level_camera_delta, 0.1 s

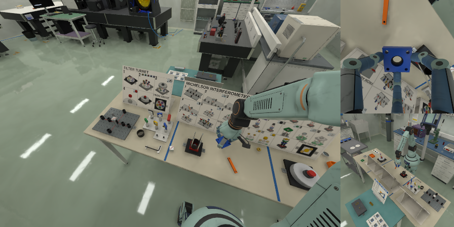R 281 565 273, 1 100 1, -99 1 12, 51, tips 0 -39 146, 32 20 146, -21 12 145. Base. Camera 699, 0 78 63, 100 0 0

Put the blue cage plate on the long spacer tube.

R466453504499478500485t500510497i488489496m507495497 B500500500
